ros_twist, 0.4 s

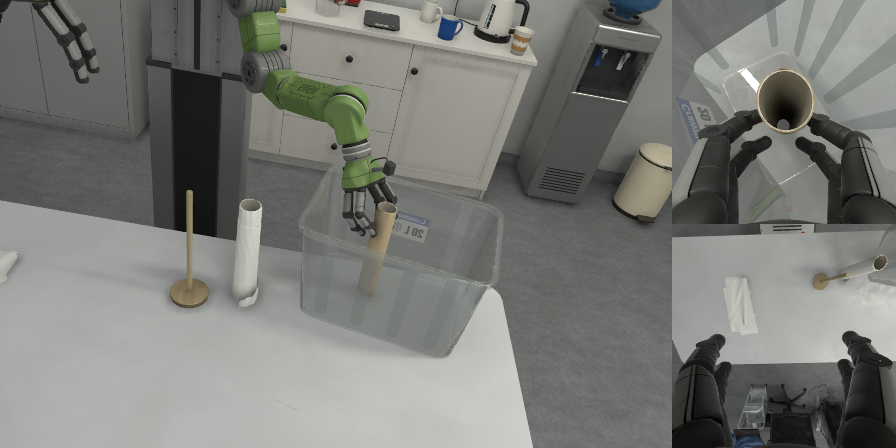R 634 -38 532, 0 0 -100, 0 100 0, 126, tips 18 -74 147, 18 74 147, -18 74 147, -18 -74 147. L 413 514 181, 36 41 -84, 75 -66 0, 34, tips 18 25 147, 18 -25 147, -18 -22 146, -18 22 146. Camera 1392 401 908, -80 3 -60, -8 98 15

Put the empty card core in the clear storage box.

right_twist: {linear: {x: 0.000, y: 0.000, z: 0.000}, angular: {x: 0.00, y: 0.00, z: 0.00}}
right_gripper: {position: 0.126}
right_thumb: {thumb_x: 0.000, thumb_y: 0.000, thumb_z: 0.000}
right_index: {index_x: 0.000, index_y: 0.000, index_z: 0.000}
right_middle: {middle_x: 0.000, middle_y: 0.000, middle_z: 0.000}
right_ring: {ring_x: 0.000, ring_y: 0.000, ring_z: 0.000}
left_twist: {linear: {x: -0.001, y: 0.000, z: 0.084}, angular: {x: 0.00, y: 0.00, z: 0.00}}
left_gripper: {position: 0.044}
left_thumb: {thumb_x: 0.000, thumb_y: 0.017, thumb_z: -0.001}
left_index: {index_x: 0.000, index_y: -0.017, index_z: -0.001}
left_middle: {middle_x: 0.000, middle_y: -0.018, middle_z: 0.000}
left_ring: {ring_x: 0.000, ring_y: 0.018, ring_z: 0.000}
